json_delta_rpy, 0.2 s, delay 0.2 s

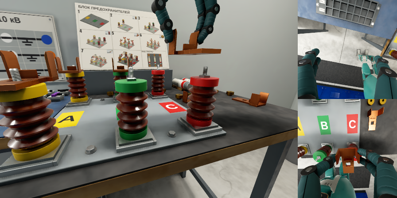R 379 -223 197, 1 -1 -100, -17 -99 1, 46, tips 0 -31 145, 12 32 146, -12 32 147. L 478 405 298, -1 0 -100, 0 -100 0, 126, tips 0 75 145, 12 -74 147, -12 -74 147. Base. Camera 180 -43 143, 85 -44 -30, -46 -89 0

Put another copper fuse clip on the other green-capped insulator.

{"right": {"position": {"x": 5.3, "y": 23.3, "z": -3.6}, "grip": 0.25}}
